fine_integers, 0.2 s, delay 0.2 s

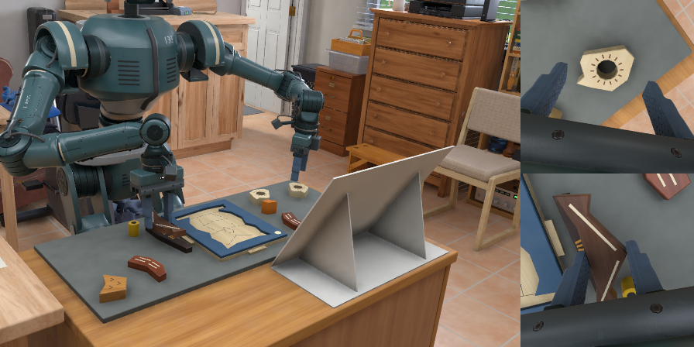R 455 -170 78, 8 -1 -100, 2 -100 2, 40. L 396 331 81, -5 -3 -100, -53 85 0, 82. Base. Camera 1456 -781 633, -69 63 -35, 65 76 7
45450,-17005,7775,31240,251,1217,3987,39551,33089,8130,8450,-29612,268,8200,0,0,0

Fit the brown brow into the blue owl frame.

47487,-13623,7754,30844,-4565,1285,84,39567,33085,8089,8448,-29609,274,8200,-5,-4,0
